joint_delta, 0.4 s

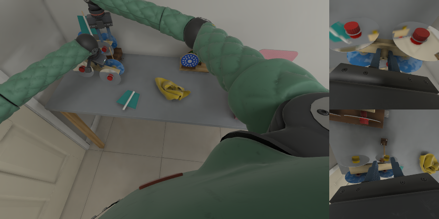R joints 72 22 -66 69 70 -99 -125, 962 -110 248, -4 1 -100, -22 -97 -1, 36. L joints 65 23 -77 90 42 -78 19, 898 -22 159, 47 -4 -88, 66 69 32, 20. Torso joints 804. Base. Camera 131 -33 749, 47 -25 -84, -46 -89 1

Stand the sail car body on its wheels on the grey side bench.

R497499499497498504499500 L427457557486475534706480 B500500500
